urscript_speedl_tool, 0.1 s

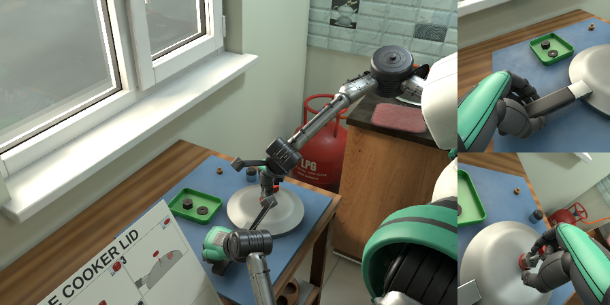R 80 740 892, 1 100 0, -14 0 99, 22, tips 15 21 124, 15 73 125, 6 44 74, -10 40 66, -21 39 60. L -15 774 725, 19 91 37, 84 4 -54, 26, tips 15 -25 124, 21 -66 125, 4 -66 125, -13 -65 122, -28 -63 108. Base. Camera 819, -1 56 83, 100 3 0

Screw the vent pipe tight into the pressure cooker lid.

speedl(in_tool([0.000, 0.000, 0.000, 0.00, -0.01, -2.01]), a=5) # right
rq_move(196) # right
set_thumb([0.000, 0.000, 0.000]) # right
set_index([0.000, 0.000, 0.000]) # right
set_middle([0.000, 0.000, 0.000]) # right
set_ring([0.000, 0.000, 0.000]) # right
set_little([0.000, 0.000, 0.000]) # right
speedl(in_tool([0.000, 0.000, 0.000, 0.00, 0.00, 0.00]), a=5) # left
rq_move(226) # left
set_thumb([0.000, 0.000, 0.000]) # left
set_index([0.000, 0.000, 0.000]) # left
set_middle([0.000, 0.000, 0.000]) # left
set_ring([0.000, 0.000, 0.000]) # left
set_little([0.000, 0.000, 0.000]) # left
set_base([0.000, 0.000, 0.00])
